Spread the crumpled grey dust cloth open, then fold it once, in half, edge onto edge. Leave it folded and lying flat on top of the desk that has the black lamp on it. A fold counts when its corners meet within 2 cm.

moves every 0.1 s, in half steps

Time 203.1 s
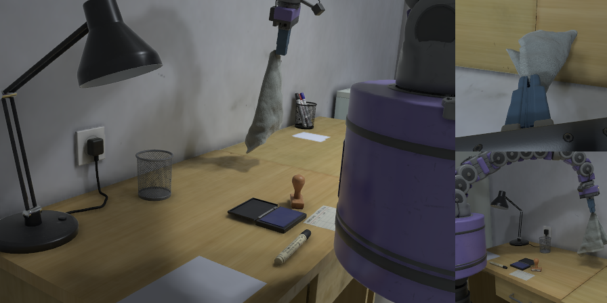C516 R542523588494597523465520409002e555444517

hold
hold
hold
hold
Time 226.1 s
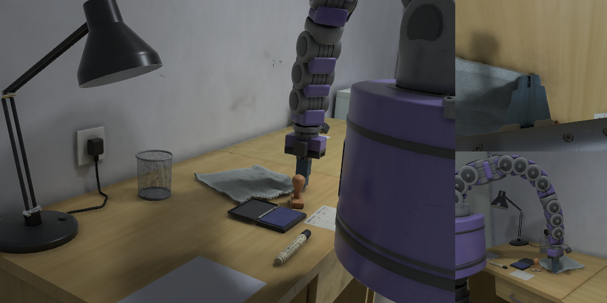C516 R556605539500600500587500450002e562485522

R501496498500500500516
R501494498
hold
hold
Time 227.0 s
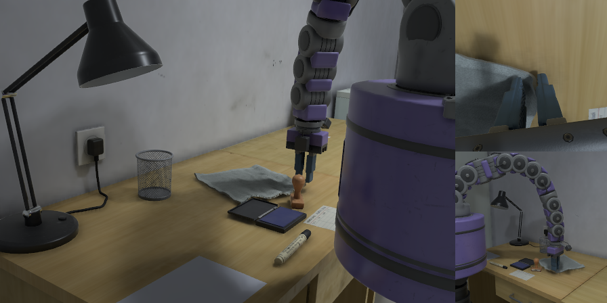C516 R557600539500600500587500450018e563482521

R503434486500508500500
R492444485500526500500
R481466485499544502500
R470480484499554502500
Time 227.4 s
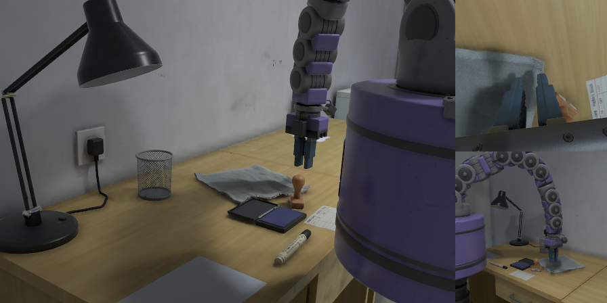C516 R554591536500600500573500432018e563472519

R464480483500554500500
R463480481500554500500
R463484481500554500500
R463486481500554500500
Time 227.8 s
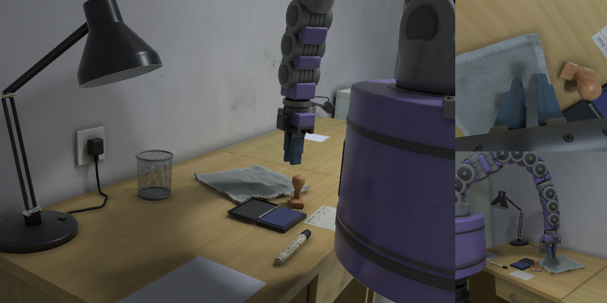C516 R547588533500600500540500408018e554468516

R462486482500554500500
R463488481500554500500
R462492478499554502503
R458496476499554502500
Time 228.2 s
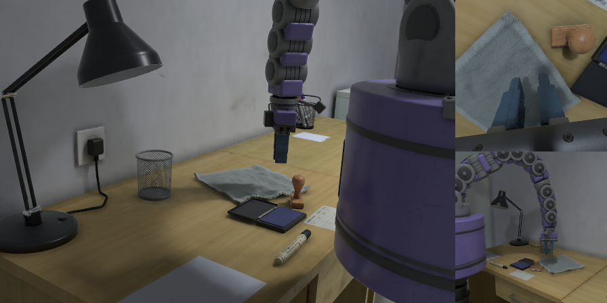C516 R538586529500600500500500400021e546466512

R453498473500552500500
R450504470500552500500
R449508467500554500505
R452510466500554500500
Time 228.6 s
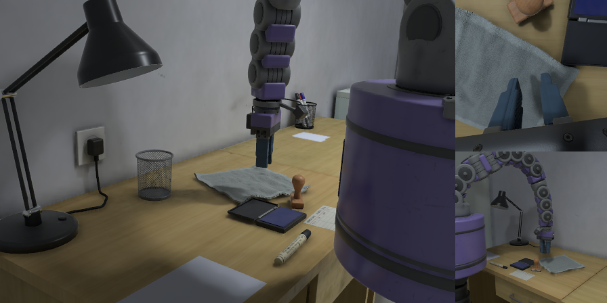C516 R527588523500600500461500408026e534468507

R452510466500554500503
R451510468502554501500
R451510468501554503500
R455508470499550502500
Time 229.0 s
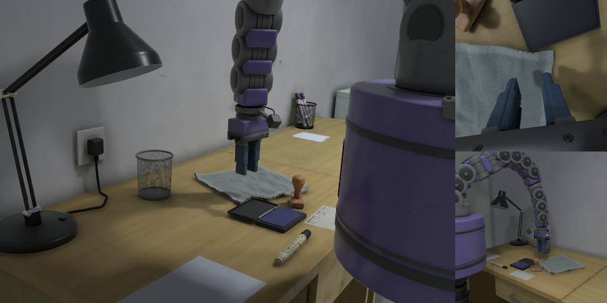C516 R517591516500600500428500431029e524470500

R460506473500544500503
R471504478500532500500
R483502485499520502500
R492500494
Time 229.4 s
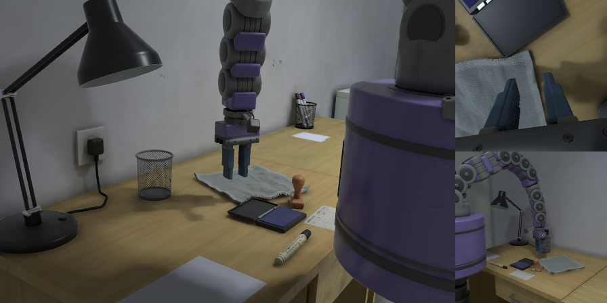C516 R511592512500600500415500448032e518472496

R499498497500502500500
hold
hold
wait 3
R503496499
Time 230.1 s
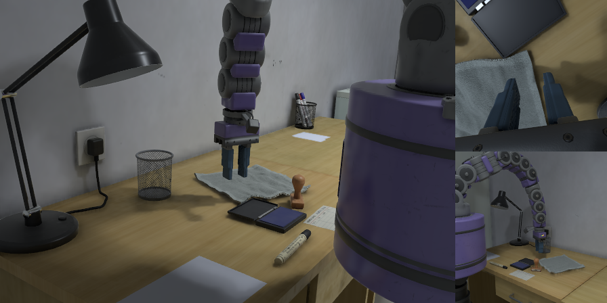C516 R511592513500600500415500448032e518473496

hold
hold
R501498498
hold
R502502496
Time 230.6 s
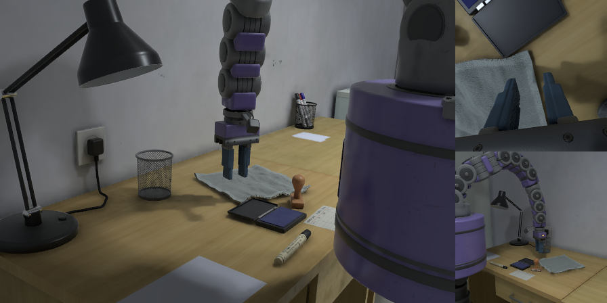C516 R511592513500600500415500448032e518473496

R503510495501500498500
R505526491504500497497
R508544488505500496500
R509550487503498495500
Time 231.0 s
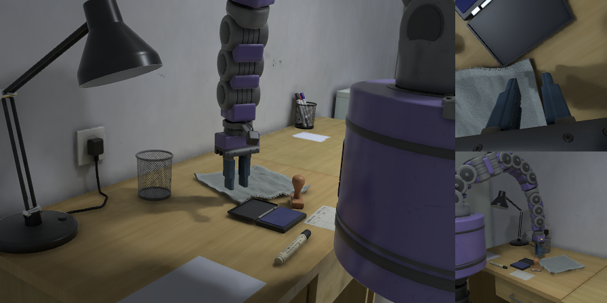C516 R512600511503600501415503448029e516478495

R506544489502498496500
R503532495503500499500
R500522500
R500514500
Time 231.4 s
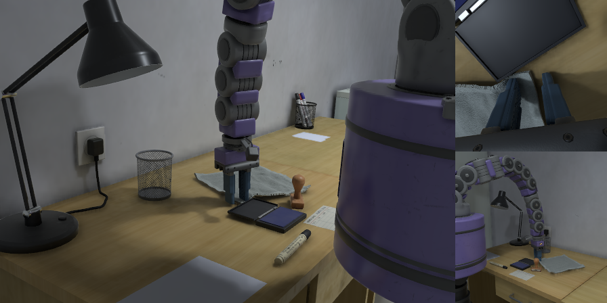C516 R513607511504600502415505447029e515486494

hold
R500500496500500500471
R500502496
hold
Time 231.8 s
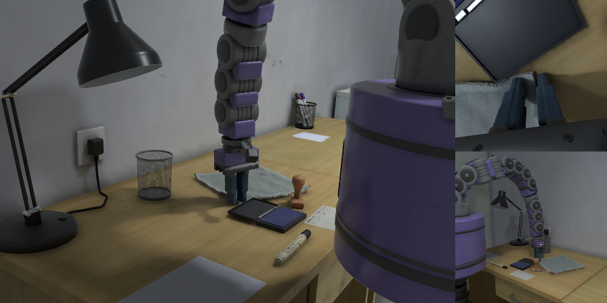C516 R513607510505600503415505448014e515487494

hold
hold
hold
hold
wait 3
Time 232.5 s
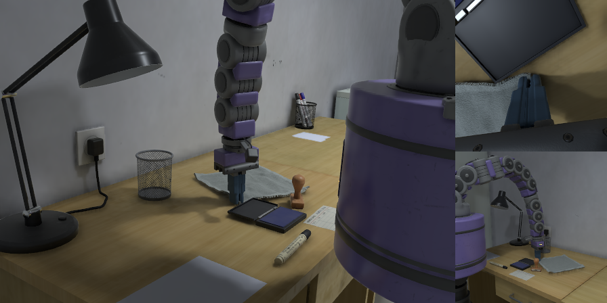C516 R513607510504600503415505448003e515487494

R508492502498500504500
R515478510497500505500e519484519
R526456520493500510500e540462532
R537438528491500513500
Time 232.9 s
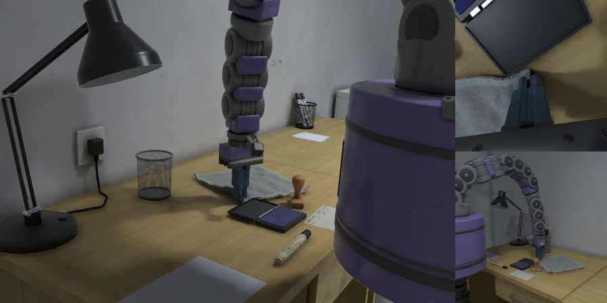C516 R516603513500600500415500447002e520483498

R546432537488500519500
R554440544487500520500
R560452554486500522500
R564464558486500522500
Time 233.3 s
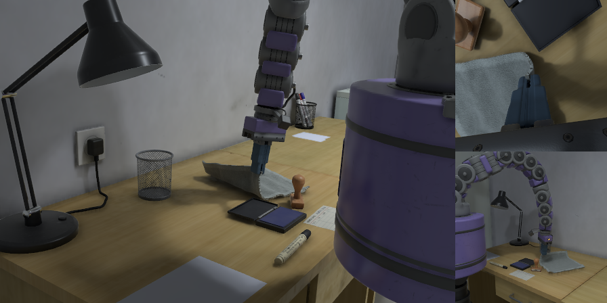C516 R526590522485599491416483448002e542472512

R568484560485500524500
R568502556484500526500
R565518552484500526500
R562530541485500524500
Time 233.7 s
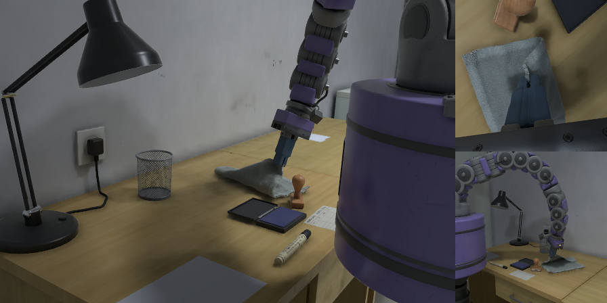C516 R541590535468593480421462451002e568478525

R554530517488500519500
R547524493494500512500
R534516482496500507500
R524512481497500505500
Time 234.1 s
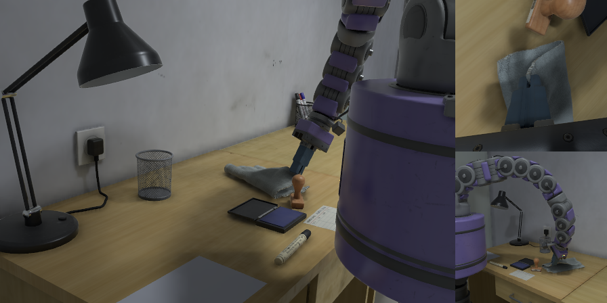C516 R551596536459587474426451454002e582487529

R512506486498500504500
R505500494
R501498498
hold
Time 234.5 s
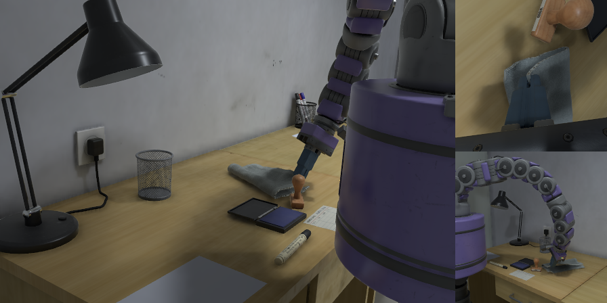C516 R553598535458587474427450454002e584489529

hold
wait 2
R509500500
R517504502
R524512506
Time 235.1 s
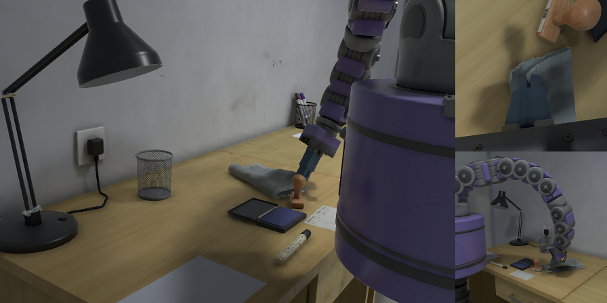C516 R555599536458587473427450454002e585490529

R524518506
R517520502
R508518497
hold
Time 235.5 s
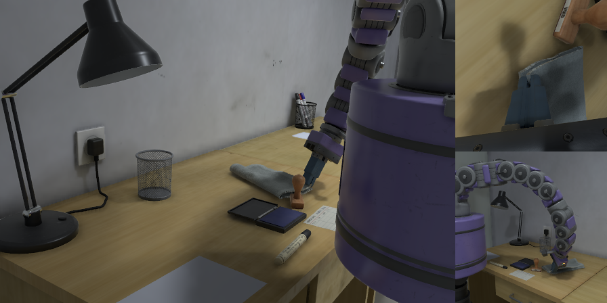C516 R558603537458587474427450454002e588494529

R500502496
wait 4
R499496497
hold
hold
R500496496
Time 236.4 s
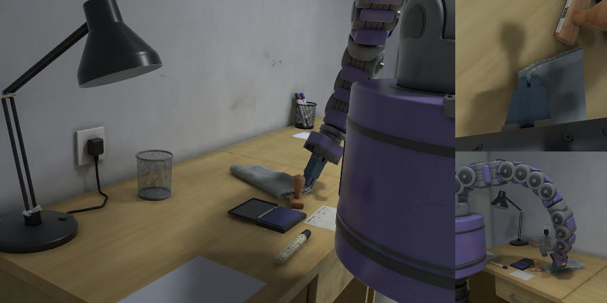C516 R558604536458587474426450454002e588495529

hold
hold
hold
R505498498
R509500500
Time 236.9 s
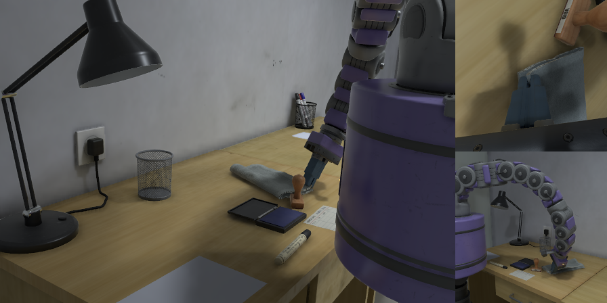C516 R559604536458587474427450454002e588495529

hold
hold
hold
hold
R502494496500500500514
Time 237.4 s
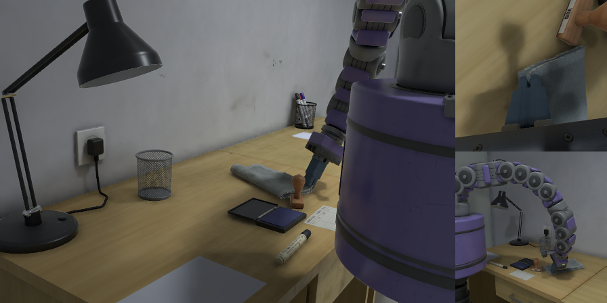C516 R559604537458587474426450454004e589495529

hold
hold
hold
hold
R505490503
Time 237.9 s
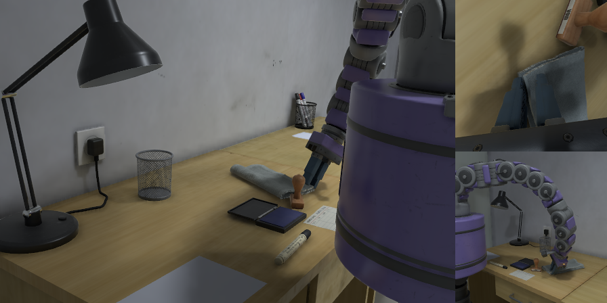C516 R559604536458587474426450454016e589495529

R514480507
R525464513
R535452516500500500508
R540440514505500494500
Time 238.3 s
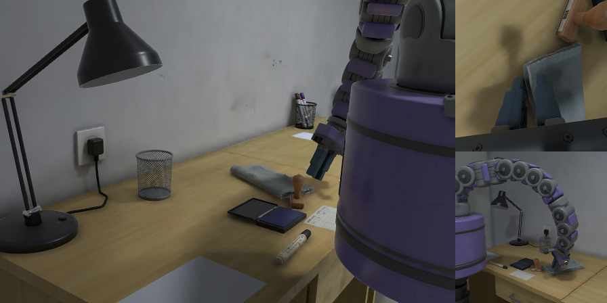C516 R564597539458587473426450454017e593490529

R542434506510500485520
R537434490513500480500
R532436483515498476514
R527444478515498476500
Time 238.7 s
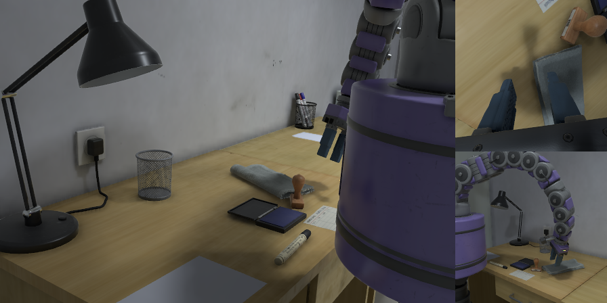C516 R572584538470594482421465450046e594471525

R523450482514500478504
R518464487508500484500
R514478491505500491500
R506488497503500495500
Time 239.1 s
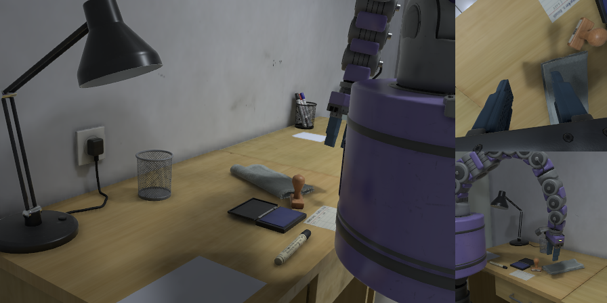C516 R576577535481598489417478448050e590460520

hold
hold
hold
hold
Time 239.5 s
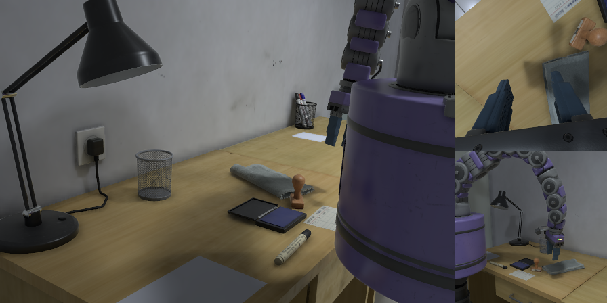C516 R576576535483598489417479448050e589460519

hold
hold
hold
hold
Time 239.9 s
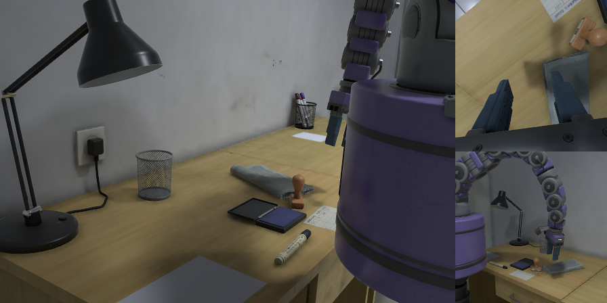C516 R576576535483598489417479448050e589460519

hold
hold
hold
hold
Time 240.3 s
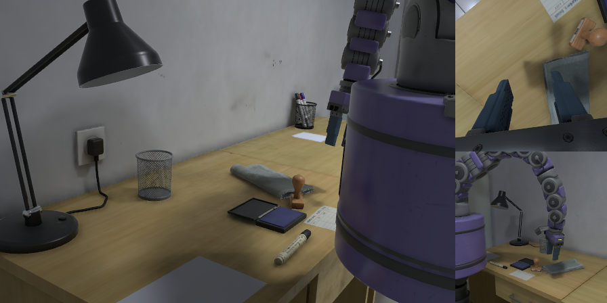C516 R576576535483598489417479448050e589460519

done
